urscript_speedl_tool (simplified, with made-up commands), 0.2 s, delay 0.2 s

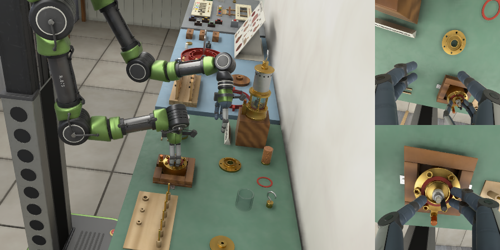R 21 978 1287, 3 100 -3, 14 -3 -99, 41, tips 0 -28 145, 12 32 146, -12 28 146. L 203 880 1411, 0 100 0, 10 0 -99, 74, tips 0 46 145, 12 -45 147, -12 -45 146. Base. Camera 1901, 4 54 84, 100 -8 0

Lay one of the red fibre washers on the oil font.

right: speedl(in_tool([0.003, 0.003, -0.073, 0.00, 0.00, 0.00]), a=5)
right: rq_move(170)
right: set_thumb([0.000, -0.070, 0.017])
right: set_index([0.000, 0.042, 0.011])
right: set_middle([0.000, 0.059, 0.010])
left: speedl(in_tool([0.000, 0.000, 0.000, 0.00, 0.00, 0.00]), a=5)
left: rq_move(103)
left: set_thumb([0.000, 0.000, 0.000])
left: set_index([0.000, 0.000, 0.000])
left: set_middle([0.000, 0.000, 0.000])
set_base([0.000, 0.000, 0.00])
